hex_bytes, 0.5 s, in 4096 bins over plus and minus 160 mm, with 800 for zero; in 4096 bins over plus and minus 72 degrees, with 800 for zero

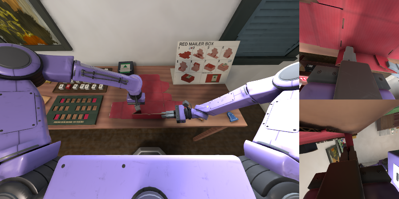R 86 568 241, -95 31 5, -6 -2 -100, 7. L -74 563 283, 0 99 -14, 100 0 2, 0. Base. Head 0 58. Camera 1363, 0 85 53, 100 0 0

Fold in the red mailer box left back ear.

8077F97D17FA7A07FEFFFB714C26FC58F7C97EB784800800800800800
